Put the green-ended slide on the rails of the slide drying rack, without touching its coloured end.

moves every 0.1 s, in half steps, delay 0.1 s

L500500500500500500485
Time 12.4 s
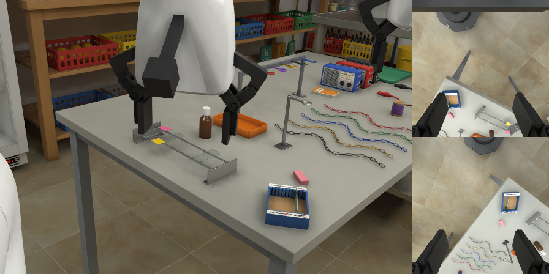C524 R570541385500600500402500520089e615471288 L497555363500600500402500520089e413486296

L504502504
L514506512500500500473
L530512526
L548520542500498500479
L563528558
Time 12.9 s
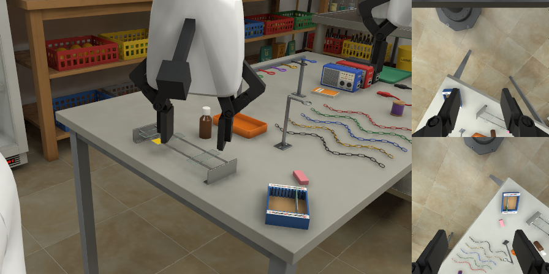C524 R570540385500600500402500520089e615471288 L501557366500600500402500520057e417483299

L573534566500498500478
L579536571
L579540571
L559532557e608476524
L530516529e569488495
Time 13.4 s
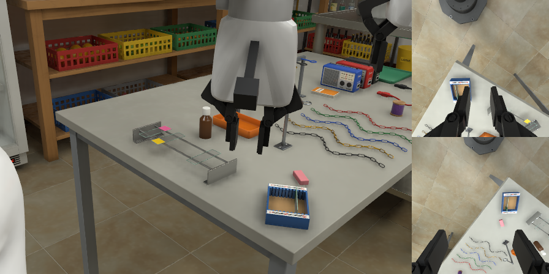C524 R570541385500600500402500520089e615471288 L519566382499600499402499519029e443471312

Le536494477
Le525496474
R500500500 Le523496478
Le522498479
Le523498481
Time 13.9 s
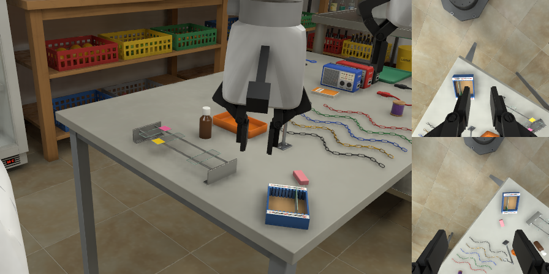C524 R570541385500600500402500520089e615471288 L521566385500600500402500519029e455469309

Le522498482
Le520500484
Le522500482
Le523500484
L517510515500498500485
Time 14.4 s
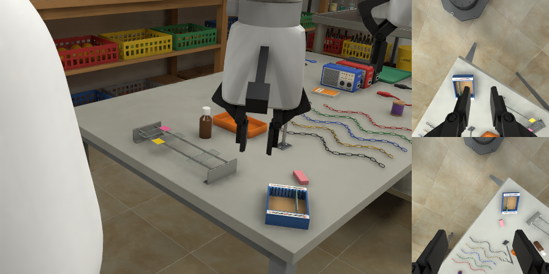C524 R570541385500600500402500520089e615471288 L521567385500600500402500519029e461469304

L543528539
L568546560
L572554564
L570558563
L563568558503498500500
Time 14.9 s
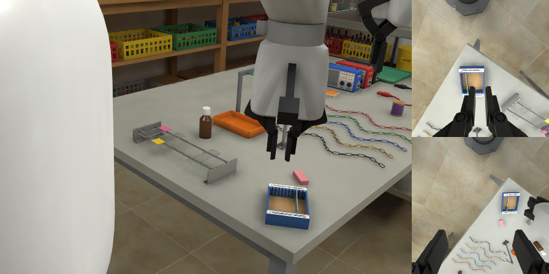C524 R570541385500600500402500520089e615471288 L533575396500600499402500518014e470471319

L551568545e533536582
L537564531e525532564
L519554520e519524543
L510538510
L506520503501500499500
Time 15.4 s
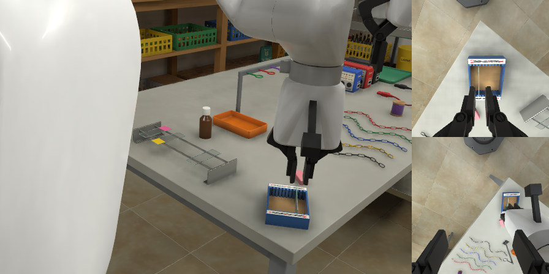C524 R570541385500600500402500520089e615471288 L543591404500600500401500517014e478478337

L499508501
hold
hold
L501498501
L501500501
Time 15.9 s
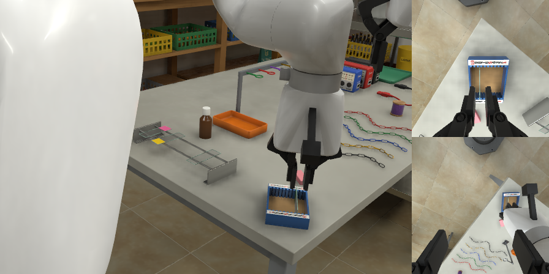C524 R570541385500600500402500520089e615471288 L543592405500600500401500517014e479479339

L501510501
L501522501
L501532501
L501532501
L503530500
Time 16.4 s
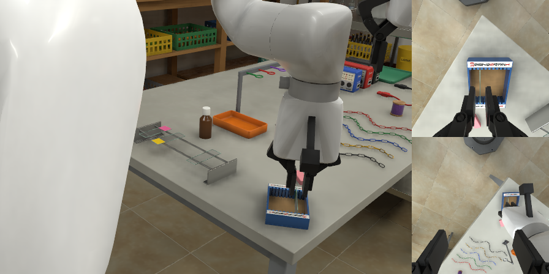C524 R570541385500600500402500520089e615471288 L543597405500600500401500517014e480481340

L500526500
L500522500
L500518500
hold
hold
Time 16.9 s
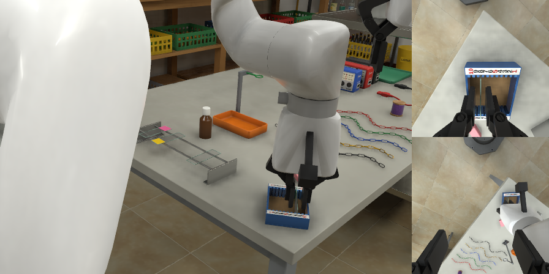C524 R570541385500600500402500520089e615471288 L544602405500600500401500517014e481483343

L499500501
L499500501500498500486
hold
hold
hold
hold
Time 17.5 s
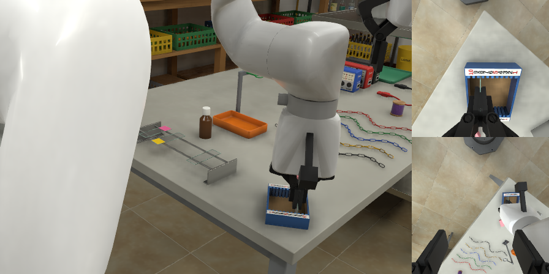C524 R570541385500600500402500520089e615471288 L544603405500600500401500516000e481483343

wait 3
L500490500
L500480500
L500468500
L499462501500502503500
L487454515503508509500
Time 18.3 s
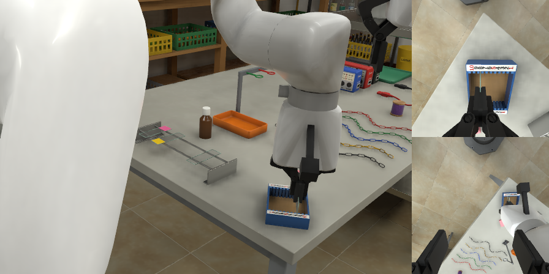C524 R570541385500600500402500520089e615471288 L543598405500600500401500516000e480482342

L471452530505512514500
L449462548509518521500
L438474559513522526500
L433482566516524529500
L432488567516524529500
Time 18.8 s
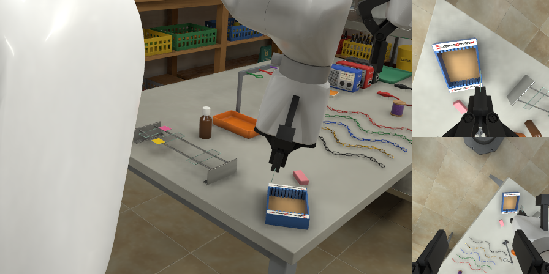C524 R570541385500600500402500520089e615471288 L533589415485599509406484529000e479480340

L430494569515524530500
L427498569515524530500
L429502567516524529500
L427504569516526529500
L427506569516526529500
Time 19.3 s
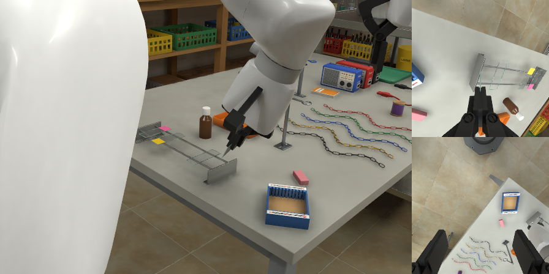C524 R570541385500600500402500520089e615471288 L516588432466590526421457543000e479482342

L429510567516526529500
L429514565516524529500
L433518560515524527500
L443520551514520523500
L456522541511516517500
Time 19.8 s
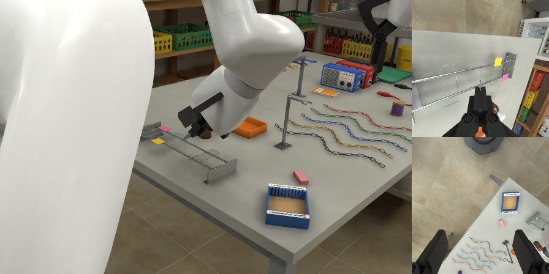C524 R570541385500600500402500520089e615471288 L498591448453576545443435551000e480485347

L474522525507512510500
L485518514504506507500
L496510504
hold
hold
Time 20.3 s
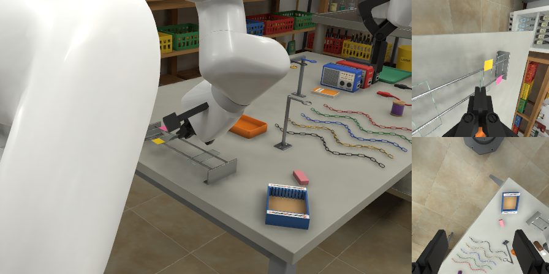C524 R570541385500600500402500520089e615471288 L493595453450570551452429551000e482488350

hold
L501508501
L501516501500502497500
L501520501
L497514500
L501510501
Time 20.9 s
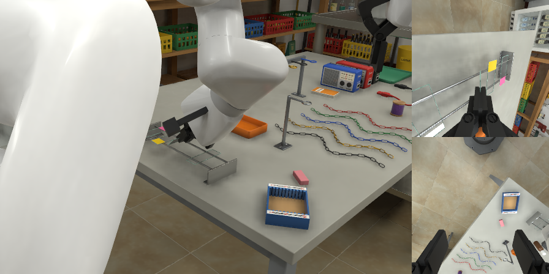C524 R570541385500600500402500520089e615471288 L493597453452571551451429552000e482489351

L500510500
hold
hold
hold
L500500500500500500534
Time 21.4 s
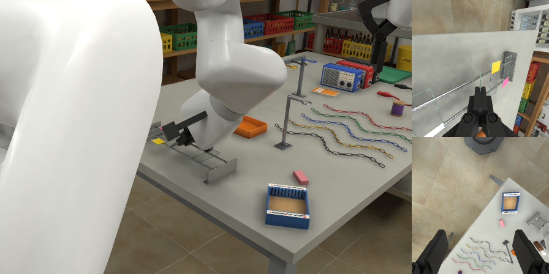C524 R570541385500600500402500520089e615471288 L493599453452571551451430552000e482490352

hold
hold
hold
hold
hold
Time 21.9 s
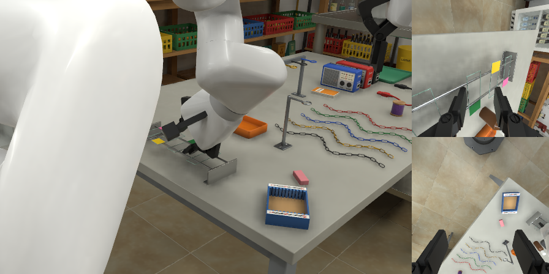C524 R570541385500600500402500520089e615471288 L493599453452571551451430552040e482490352

L503496497
L507490493
L515474486
L519458479
L520438478500500500540
L519424479500500500540
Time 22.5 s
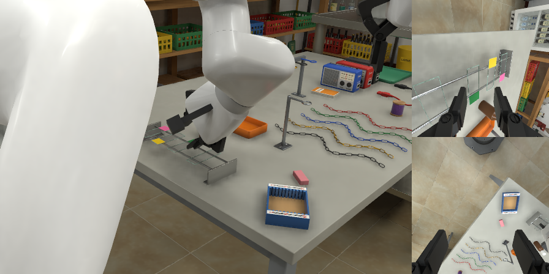C524 R570541385500600500402500520089e615471288 L496593450452571552451429552041e482487349

L516424482500498500540
L513430488500498500530
L507448493499500501500
L500466497
L501480499
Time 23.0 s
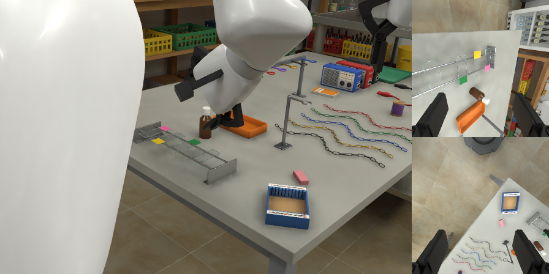C524 R570541385500600500402500520089e615471288 L499577447452571552451429552089e478480340

hold
hold
hold
hold
hold
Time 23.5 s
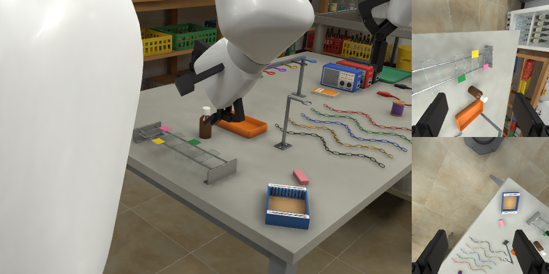C524 R570541385500600500402500520089e615471288 L499575447452571551452429552089e478479339

hold
hold
hold
hold
hold
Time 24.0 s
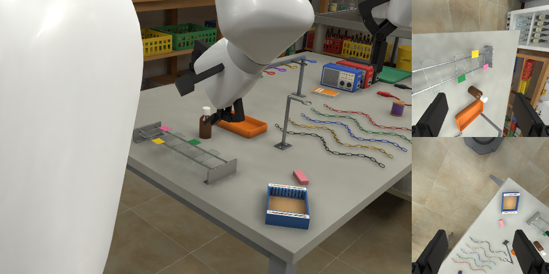C524 R570541385500600500402500520089e615471288 L499575447452571551452429552089e478479339

done
